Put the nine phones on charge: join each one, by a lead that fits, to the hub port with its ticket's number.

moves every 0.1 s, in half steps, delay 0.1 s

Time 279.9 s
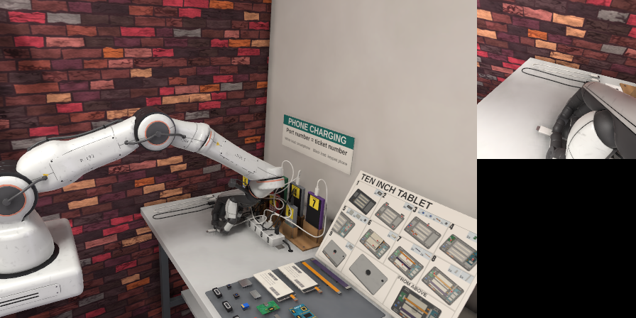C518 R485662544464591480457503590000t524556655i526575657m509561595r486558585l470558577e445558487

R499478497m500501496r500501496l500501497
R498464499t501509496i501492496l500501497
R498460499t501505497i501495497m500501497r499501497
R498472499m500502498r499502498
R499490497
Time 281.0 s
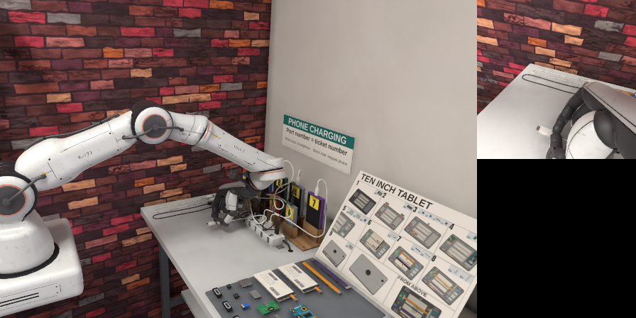C518 R485655545464591481457501590000t524556655i526575656m509564589r486561579l469559572e444553487

R523442533553512479500t501506497i501494497
R522446535550514476500t501508497i501493497
R523446539545514471500t501509496i502492496
R522446543543514466500t501510495i502491495
R517444550538514462500t501511494i502490494
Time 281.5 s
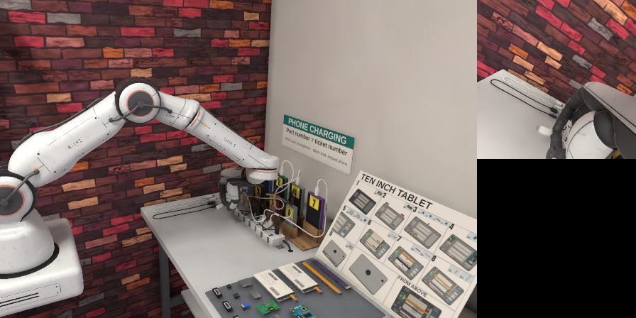C518 R493641557486595526463470588000t524556655i527575657m509564589r486561579l469559572e439538479

R515444557533514458500t502512493i502489493
R511444569528512452500i502488493
R509444575523512451500
R509442581517510447500
R509442581514510446500
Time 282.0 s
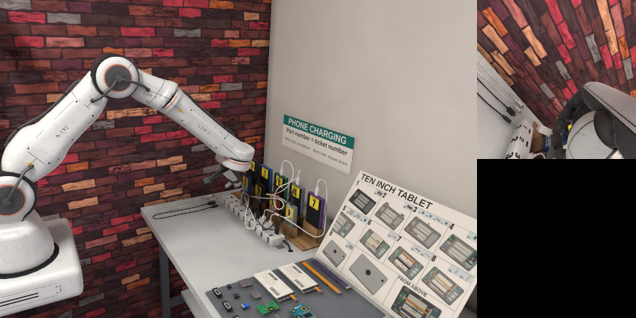C518 R499625577528582550458464583000t524556655i526575657m509564589r486561579l469559572e427524478

R508440585510510444500
R507440587505508445500
R511440590499508445500
R514440591497510446500
R521456589496508454500
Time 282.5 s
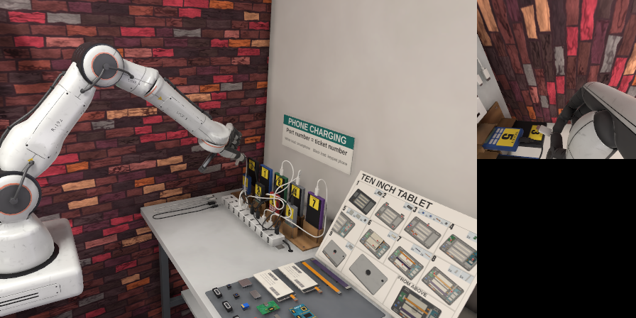C518 R505609600568555549451484586000t524556655i526575657m509564589r486561579l469559572e415518485

R529480579497506465500
R539500567498504474500
R542510558500504481500
R539516547500502487500
R533516534501500492500
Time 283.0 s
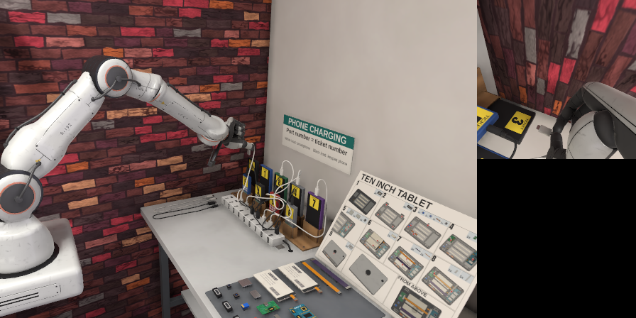C518 R515606619582538542455499589000t524556655i526575657m509564589r486561579l469559572e416527496

R520510517502500494500
hold
R498496499
Rt502509496i502492496
Rt501506497i501495497r499501499
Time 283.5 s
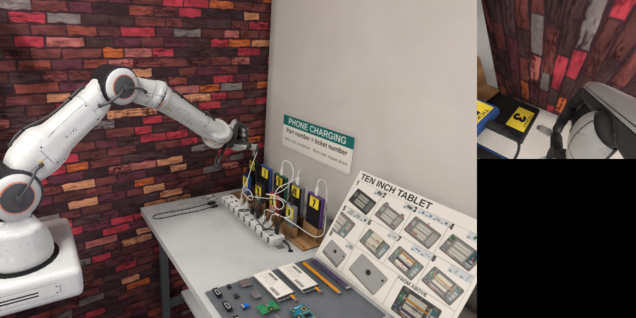C518 R519608623584535542455501589000t524556655i526575657m509564589r486561579l469559572e419532500

hold
hold
R501496496
hold
hold
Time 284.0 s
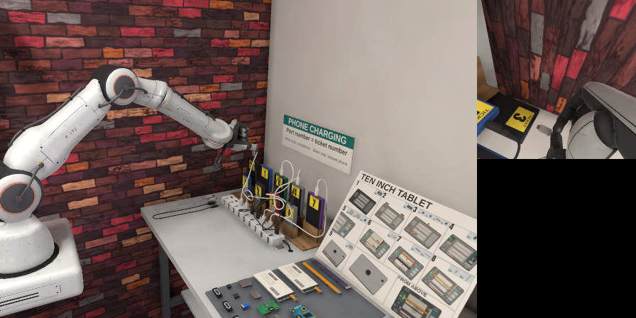C518 R519608623584535542455501589000t524556655i526575657m509564589r485561579l469559572e419533500

hold
hold
R496504499499508496500
R494512500501514492500
R494514500500510494500t501507497i501494497
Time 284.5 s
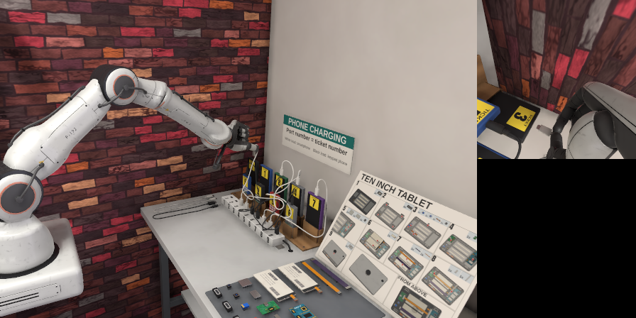C518 R519609623586534539458501591000t524556655i526575657m509564589r485561579l469559572e419533501

R499508496t501508496i501493496
R499502496t501507497i501494497
R497504495t501506497
R497504497t501507496
Rt502508496i502492496
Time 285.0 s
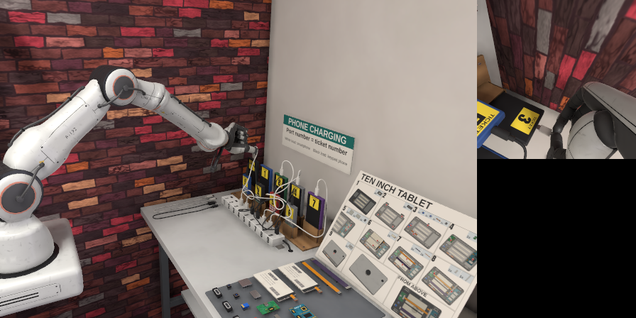C518 R519611623588532537461502592000t523556655i526575657m509564589r485561579l469559572e418533502

Rt502510495i502491495
Rt503511494i502490494
Rt503512494i502489494
Rt503516491i502485491m500500501r500500501
R499504496t505524485i505477484l501500501
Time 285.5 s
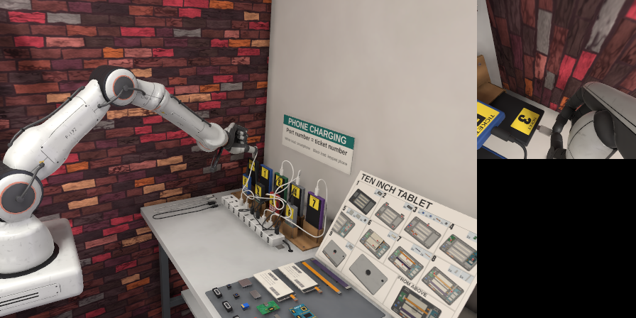C518 R519610623588531537461502592000t524556655i529575657m509564589r485561579l469559572e418533502

Rt505530481i503472480
R500510494
R499508496t507530480i505472479m500500499r500500499l500500499
Rt508531480i506472479
R499510496
hold
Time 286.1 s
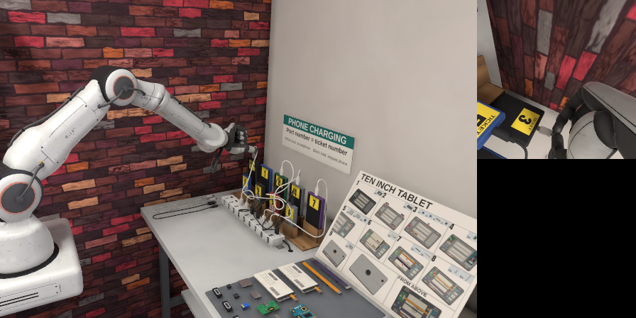C518 R519611623588531537461502592000t521557655i527575657m509564589r486561579l469559572e418533502

hold
R499512496
R499516496
R500520494
R500524494
R498528493
R498530493
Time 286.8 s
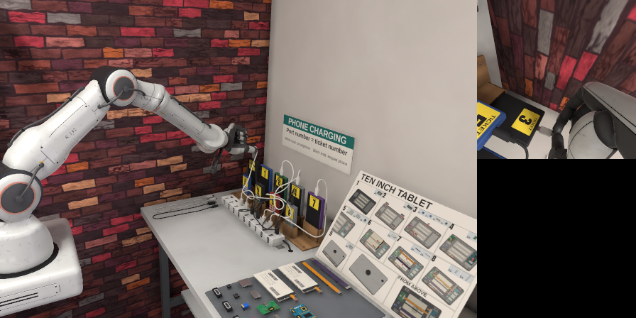C518 R518611623588531537461502592000t521557655i526575657m509564589r486561579l468559572e418534503

R500534494
R500534494
hold
hold
hold
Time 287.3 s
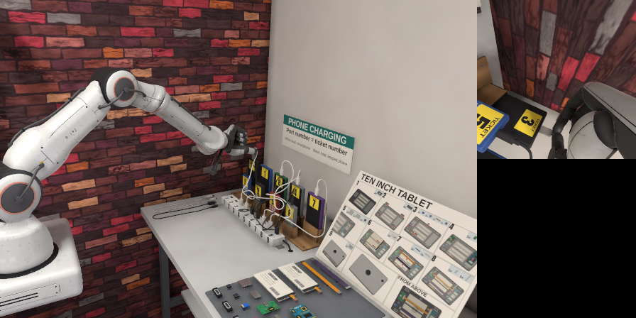C518 R518612623588531537461502592000t521557655i526575657m509564589r486561579l469559572e418534503

R499512496
R499500496500500500500t508530480
R499498497t507522486i505480485m500500503r500499502l501499502
Rt504505495i501497495m500499506r500498505l501498505
Rt503492500i499509499m500496512r500497511l502496509
Rt503490500i499512500m499498512r500498507l501498509
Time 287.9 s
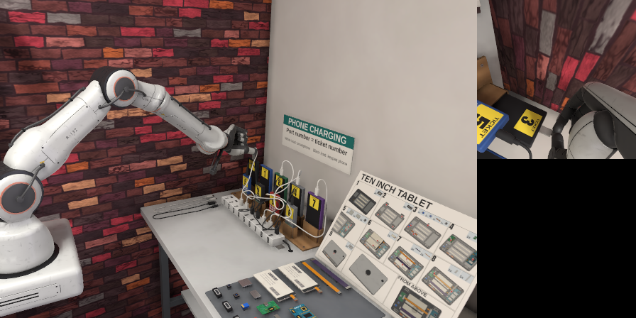C518 R519612623588531537461502592000t522556654i526576656m509563593r486559583l469557576e418534503

Rt502489501i498512502l501499506
R499496497t500495500i499504501m500500503r500500503
Rt500499500m500501502l500500502
Rt500501500r500500503
Rr500500503
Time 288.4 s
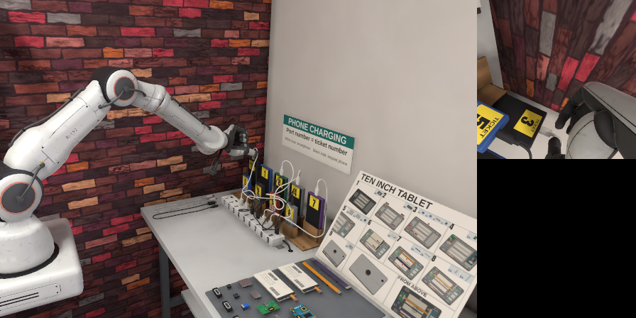C518 R518612623588531537461502592007t525546655i525587657m509561604r486557591l470556584e418534503

Rm500500501r500500502l501500500
hold
hold
R477482486
R454468474499500502500
R433464459501502509500
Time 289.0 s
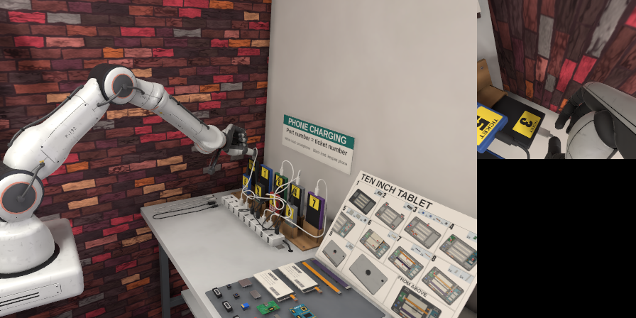C518 R514609620587531537460502592006t525547655i525587657m509561605r486557594l470556585e415529500

R424478443501504517500
R416490428500506525500
R415498419502510532500
R425512414505516542500
R443526412509522549500
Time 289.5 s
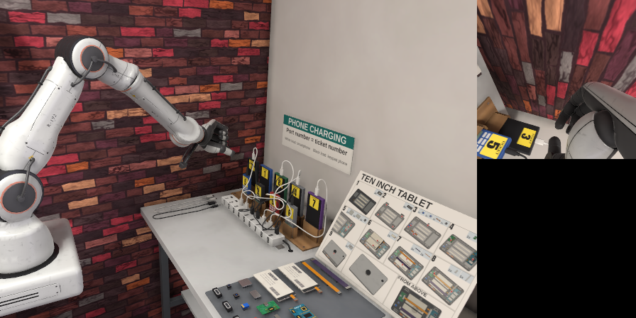C518 R493608604581548534466491594006t525547655i525587657m509561605r486557594l470556585e404515490

R459536413511528550500
R467540415511530550500
R469540416513532551500
R470540417513534551500t500502500i501497500
R469538420512534548500t500503499i501496498r500500499
